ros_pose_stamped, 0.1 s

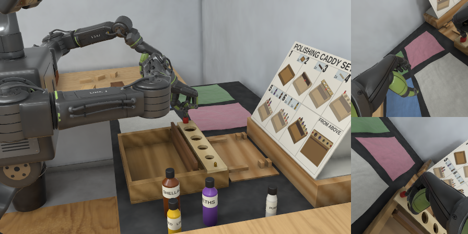R 511 168 103, 3 -5 -100, 97 24 2, 0, tips 21 44 80, 18 45 124, 6 43 75, -10 40 66, -22 39 60. L 440 407 190, -1 0 -100, -100 0 1, 65, tips 15 -7 124, 21 -87 125, 4 -87 125, -13 -87 122, -28 -90 109. Base. Camera 244 -988 591, 18 91 -39, 98 -21 -5
right_pose: {position: {x: 0.5114, y: 0.1681, z: 0.1033}, orientation: {x: 0.616, y: 0.787, z: -0.009, w: 0.026}}
right_gripper: {position: 0.0000}
right_thumb: {thumb_x: 0.0206, thumb_y: 0.0435, thumb_z: 0.0804}
right_index: {index_x: 0.0178, index_y: 0.0452, index_z: 0.1236}
right_middle: {middle_x: 0.0062, middle_y: 0.0433, middle_z: 0.0745}
right_ring: {ring_x: -0.0101, ring_y: 0.0402, ring_z: 0.0662}
right_little: {little_x: -0.0223, little_y: 0.0388, little_z: 0.0596}
left_pose: {position: {x: 0.4404, y: 0.4073, z: 0.1895}, orientation: {x: 0.707, y: -0.708, z: -0.001, w: 0.003}}
left_gripper: {position: 0.0653}
left_thumb: {thumb_x: 0.0152, thumb_y: -0.0069, thumb_z: 0.1241}
left_index: {index_x: 0.0212, index_y: -0.0871, index_z: 0.1252}
left_middle: {middle_x: 0.0038, middle_y: -0.0874, middle_z: 0.1252}
left_ring: {ring_x: -0.0130, ring_y: -0.0873, ring_z: 0.1215}
left_little: {little_x: -0.0281, little_y: -0.0895, little_z: 0.1092}
base: {forward: 0.0000, left: 0.0000, turn_left: 0.000}

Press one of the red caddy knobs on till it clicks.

right_pose: {position: {x: 0.5112, y: 0.1680, z: 0.1050}, orientation: {x: 0.619, y: 0.784, z: -0.032, w: 0.018}}
right_thumb: {thumb_x: 0.0206, thumb_y: 0.0440, thumb_z: 0.0799}
right_index: {index_x: 0.0178, index_y: 0.0462, index_z: 0.1235}
right_middle: {middle_x: 0.0061, middle_y: 0.0430, middle_z: 0.0746}
right_ring: {ring_x: -0.0102, ring_y: 0.0402, ring_z: 0.0667}
right_little: {little_x: -0.0220, little_y: 0.0389, little_z: 0.0602}
left_pose: {position: {x: 0.4405, y: 0.4076, z: 0.1892}, orientation: {x: 0.707, y: -0.707, z: -0.001, w: 0.002}}
left_gripper: {position: 0.0652}
left_thumb: {thumb_x: 0.0152, thumb_y: -0.0066, thumb_z: 0.1240}
left_index: {index_x: 0.0212, index_y: -0.0875, index_z: 0.1252}
left_middle: {middle_x: 0.0038, middle_y: -0.0873, middle_z: 0.1251}
left_ring: {ring_x: -0.0130, ring_y: -0.0875, ring_z: 0.1215}
left_little: {little_x: -0.0280, little_y: -0.0895, little_z: 0.1092}
base: {forward: 0.0001, left: -0.0001, turn_left: 0.000}
